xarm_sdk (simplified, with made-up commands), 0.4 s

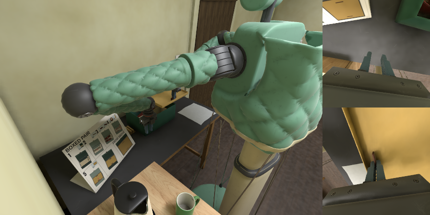R 638 48 995, 0 0 -100, 96 26 0, 4. L 389 417 964, 0 0 -100, 26 -97 0, 28. Base. Camera -415 813 1707, 72 -44 -53, -51 -86 1
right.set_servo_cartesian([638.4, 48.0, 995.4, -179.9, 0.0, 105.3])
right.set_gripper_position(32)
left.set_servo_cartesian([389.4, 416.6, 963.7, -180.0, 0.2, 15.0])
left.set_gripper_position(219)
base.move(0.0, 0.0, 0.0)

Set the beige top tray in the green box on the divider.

right.set_servo_cartesian([610.0, 150.2, 987.2, -180.0, -0.2, 105.4])
right.set_gripper_position(3)
left.set_servo_cartesian([390.3, 416.6, 963.0, -180.0, 0.3, 15.0])
base.move(0.1, 0.0, 0.0)
